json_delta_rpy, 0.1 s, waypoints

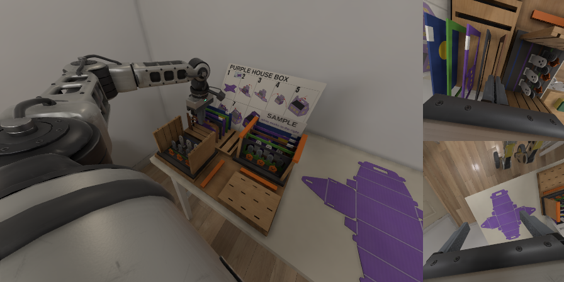R 342 -316 427, 0 0 -100, 0 100 0, 110. L 433 426 111, 0 0 -100, -99 -12 0, 2. Base. Head 43 45. Camera 99 55 483, 52 48 -71, 68 -73 0

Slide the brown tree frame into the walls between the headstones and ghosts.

{"right": {"position": {"x": 0.3, "y": 0.1, "z": -0.8}}, "left": {"position": {"x": 0.0, "y": 0.0, "z": 50.0}, "rotation": {"roll": -0.1, "pitch": 0.0, "yaw": -0.1}, "grip": 0.00}, "base": {"forward": -0.7, "left": 0.0, "turn_left": 0.0}, "head": {"pan": -0.6, "tilt": -0.2}}
